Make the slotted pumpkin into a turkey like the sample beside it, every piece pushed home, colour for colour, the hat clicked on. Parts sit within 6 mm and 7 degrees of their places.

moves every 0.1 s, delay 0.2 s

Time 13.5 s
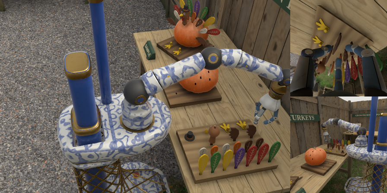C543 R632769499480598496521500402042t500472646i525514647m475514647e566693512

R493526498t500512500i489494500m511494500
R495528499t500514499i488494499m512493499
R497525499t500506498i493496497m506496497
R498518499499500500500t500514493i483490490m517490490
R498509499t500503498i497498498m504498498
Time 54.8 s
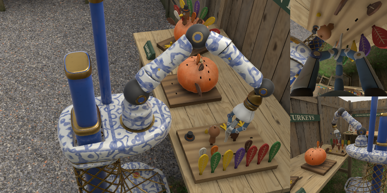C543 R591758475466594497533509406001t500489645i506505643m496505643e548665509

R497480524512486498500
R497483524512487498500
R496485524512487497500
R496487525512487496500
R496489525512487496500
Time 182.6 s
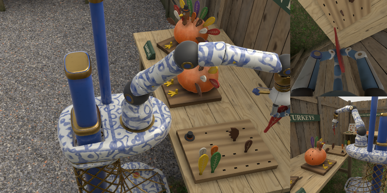C543 R628720459523597504572480567001t500492643i508507644m493500642e533656465

B458509481
B450511477
B444512474
B439513472
B437514471
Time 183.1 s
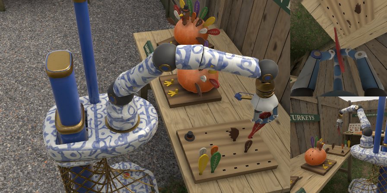C543 R607720450523597503576480562001t500492643i508507644m493500642e512656461

B437514471
B440513472
B444512474
R501500500 B450510477
B458508481
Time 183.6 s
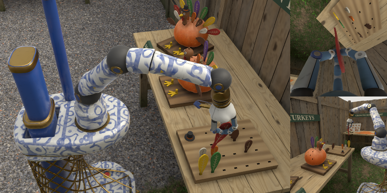C543 R566719437524597500582480553001t500492643i508507644m493500642e474656458

B468506485
B478505490
B489503495
B497503502
B499508510
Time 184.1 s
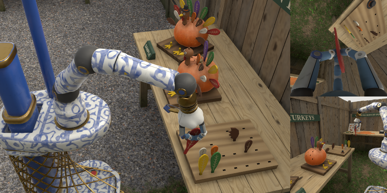C543 R541719430524597499585480548001t500492643i508507644m493500642e450656458

B497517519
B494525528
B492532536
B491537543
B489542548
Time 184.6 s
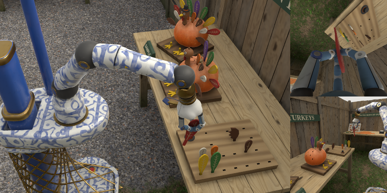C543 R543719445524597500583480552001t500492643i508507644m493500642e450656468

B488545551
B488547553
B488547554
B488546553
B489544550
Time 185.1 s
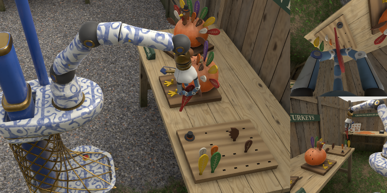C543 R543719495523597504572480566001t500492643i508507644m493500642e448656501

B490540545
B491535540
B493529533
B495522525
B497514516
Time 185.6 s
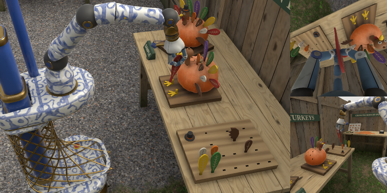C543 R534719545522597508559480579001t500492643i508507644m493500642e440656533

hold
B502501500
B506499497
B511499496
B515499495
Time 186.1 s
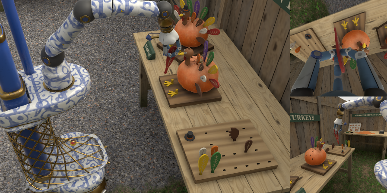C543 R530719558522597509555480581001t500492643i508507644m493500642e436656542

B519499494
B523498492
B528497490
B531497489
B534497488
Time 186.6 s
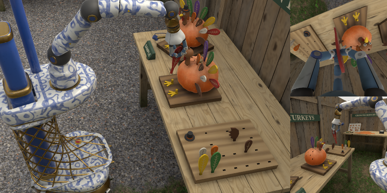C543 R539719558522597509556480580001t500492643i508507644m493500642e445656544

B537497488
B540496487
B542496486
B543496485
B544496484
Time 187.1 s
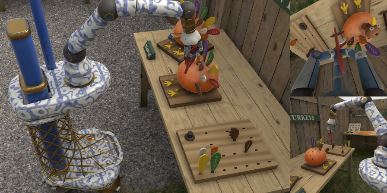C543 R555719558522597508559480578001t500492643i508507644m493500642e463656547

B545495484
B546495484
B546496485
B545496485
B544496485
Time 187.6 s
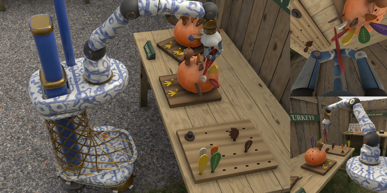C543 R581719554523597507564480574001t500492643i508507644m493500642e485656550

B542496485
B540496486
B538496487
B535497488
B532497489
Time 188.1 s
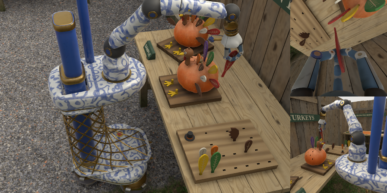C543 R603719551523597505569480570001t500492643i508507644m493500642e508656552

B528497490
B524498492
B520498493
B517499494
B512499496
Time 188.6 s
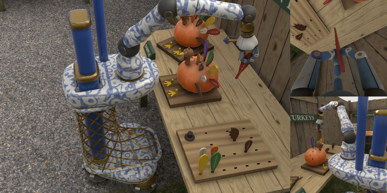C543 R619720547523597505571480567001t500492643i508507644m493500642e523656552

B507499498
hold
hold
hold
hold
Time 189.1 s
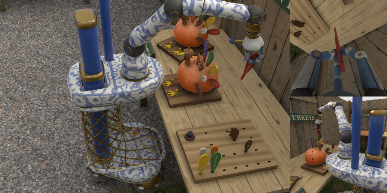C543 R624719546523597504572480566001t500492643i508507644m493500642e529656552

hold
R500494508
R499489517499498500500
R497492531496493500500
R495498542493489500500
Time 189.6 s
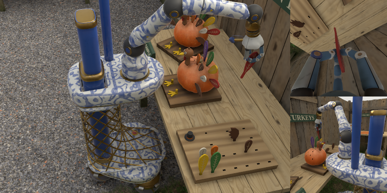C543 R624719547523597504572480566001t500492643i508507644m493500642e529656552

R493502546491487501500
R491505545490485501500
R490507542491485502500
R489507539491485502500
R489508537491485502500
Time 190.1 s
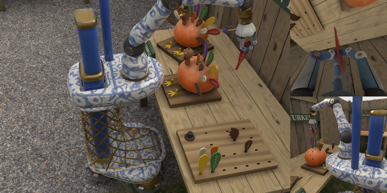C543 R620718571522597495555492583001t500492643i508507644m493500642e526651563

R488508536491485503500
R488508534491485504500
R488508532491485504500
R487509531491485504500
R486509530491485504500
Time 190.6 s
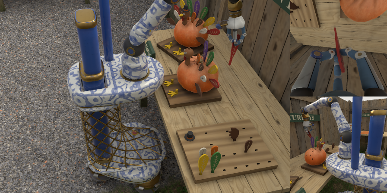C543 R614723590520597484529510595001t500492643i508507644m493499642e526649571

R486509530491485505500e507504511
R486509530491485505500e509505511
R486509529491485505500
R485509529491485506500
R485510528491486507500
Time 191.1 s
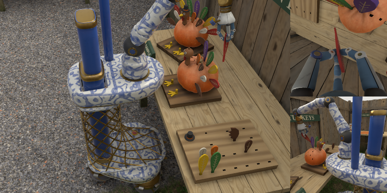C543 R607728606518594472499528596001t500492643i508507644m493499642e529651578

R485510528492486507500
R483510528492486507500
R482510528491486507500
R481511529491486507500
R480512529492486508500
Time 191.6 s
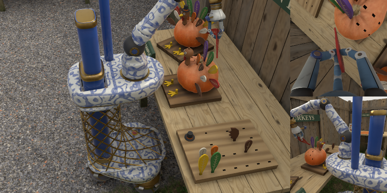C543 R599733620516591462472541587001t500492643i508507644m493499642e534655588

R479512529492487509500
R478513529492487509500
R476514530492487509500
R473515531492487509500
R470517532493487510500e507520527
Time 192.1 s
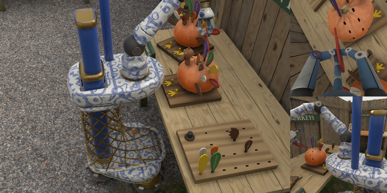C543 R586740638513586451442547567001t500492643i508507644m493499642e539661600

R468518531493488509500
R470518524495492507500
R474517517497496504500
R483513507499498502500
R492509500
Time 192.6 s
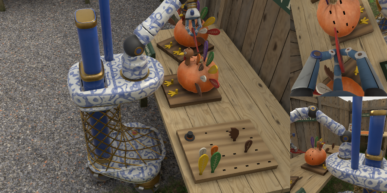C543 R570749653511581443424544547001t500492643i508507644m493499642e541671615

R497505498
R499502498
hold
hold
hold
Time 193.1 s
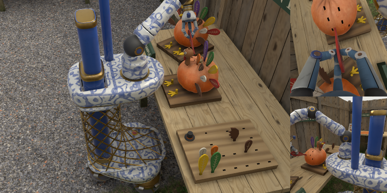C543 R566753654511581442423544546001t500492643i508507644m493499642e541672617

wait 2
R502502500
R504505501500499500500
R505506501
R505505501
R505505500500499500500
R504505500
